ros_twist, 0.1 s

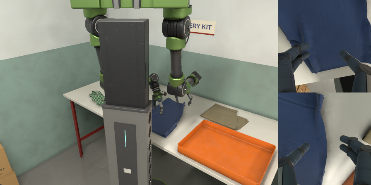R 467 -272 890, 0 0 -100, -4 -100 0, 71, tips 0 -45 145, 12 44 147, -12 44 147. L 303 -92 891, 0 -1 -100, -74 -68 1, 72, tips 0 45 146, 12 -44 147, -12 -44 147. Base. Camera -1075 -331 1704, 87 24 -43, 25 -97 -2

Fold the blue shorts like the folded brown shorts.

right_twist: {linear: {x: -0.107, y: 0.029, z: 0.004}, angular: {x: -0.01, y: 0.00, z: 0.49}}
right_gripper: {position: 0.072}
right_thumb: {thumb_x: 0.000, thumb_y: 0.000, thumb_z: 0.000}
right_index: {index_x: 0.000, index_y: 0.000, index_z: 0.000}
right_middle: {middle_x: 0.000, middle_y: 0.000, middle_z: 0.000}
left_twist: {linear: {x: 0.148, y: 0.074, z: -0.007}, angular: {x: -0.01, y: 0.03, z: -0.57}}
left_gripper: {position: 0.072}
left_thumb: {thumb_x: 0.000, thumb_y: 0.000, thumb_z: 0.000}
left_index: {index_x: 0.000, index_y: 0.000, index_z: 0.000}
left_middle: {middle_x: 0.000, middle_y: 0.000, middle_z: 0.000}
cmd_vel: {linear: {x: 0.000, y: 0.000}, angular: {z: 0.00}}
